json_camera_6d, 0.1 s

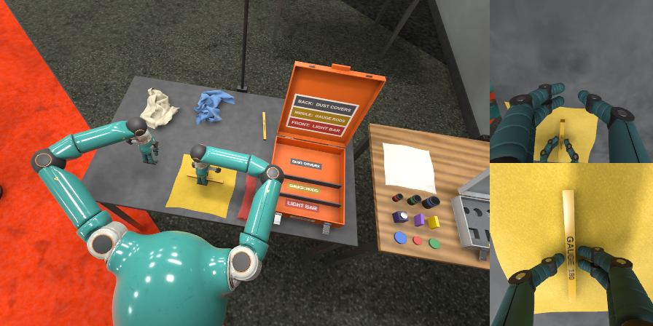R -190 70 1202, -4 46 88, -19 87 -46, 20, tips 0 -19 146, 12 18 147, -12 18 146. L -411 -28 1145, -4 46 89, 16 -87 46, 20, tips 0 19 146, 12 -18 146, -12 -18 147. Base. Camera 1124, 5 -46 -89
{"right": {"position": [-0.190, 0.070, 1.202], "rotation": [0.982, 0.182, -0.051, -0.185, 0.867, -0.464], "gripper": 0.020, "thumb": [0.000, -0.019, 0.146], "index": [0.012, 0.018, 0.147], "middle": [-0.012, 0.018, 0.146]}, "left": {"position": [-0.411, -0.028, 1.145], "rotation": [-0.986, -0.160, 0.040, 0.161, -0.872, 0.462], "gripper": 0.020, "thumb": [0.000, 0.019, 0.146], "index": [0.012, -0.018, 0.146], "middle": [-0.012, -0.018, 0.147]}, "base": [0.000, 0.000, 0.000]}

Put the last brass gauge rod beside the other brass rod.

{"right": {"position": [-0.190, 0.070, 1.202], "rotation": [0.982, 0.182, -0.051, -0.185, 0.867, -0.463], "gripper": 0.024, "thumb": [0.000, -0.021, 0.146], "index": [0.012, 0.020, 0.147], "middle": [-0.012, 0.020, 0.146]}, "left": {"position": [-0.411, -0.028, 1.145], "rotation": [-0.986, -0.160, 0.040, 0.161, -0.872, 0.462], "gripper": 0.020, "thumb": [0.000, 0.020, 0.146], "index": [0.012, -0.018, 0.146], "middle": [-0.012, -0.018, 0.146]}, "base": [0.000, 0.000, 0.000]}
